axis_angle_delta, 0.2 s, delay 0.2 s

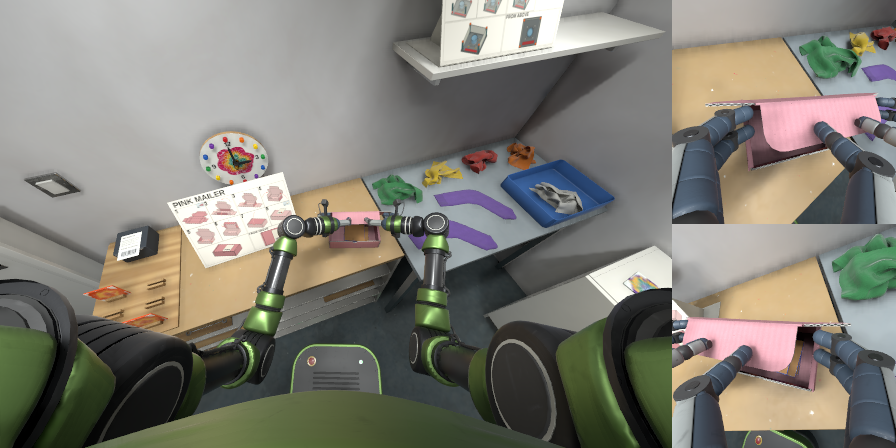R 603 -154 972, 64 38 -66, 30 -92 -23, 67, tips 0 -44 146, 12 40 147, -12 40 147. L 600 1 972, 67 -34 -66, -25 -94 23, 66, tips 0 42 145, 12 -42 147, -12 -40 147. Base. Camera 103 0 1686, 55 1 -83, 1 -100 0

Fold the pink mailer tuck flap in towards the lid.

right position: 2.7 -0.4 0.5; rotation: -0.89 -0.17 -0.43 13.0; gripper: 6.4; thumb: 0.0 0.4 0.0; index: 0.0 0.0 0.0; middle: 0.0 0.0 0.0
left position: 2.6 0.5 0.5; rotation: 0.90 -0.10 0.42 13.0; gripper: 6.5; thumb: 0.0 -0.1 0.0; index: 0.0 0.0 0.0; middle: 0.0 0.0 0.0
base: 0.0 0.0 0.0
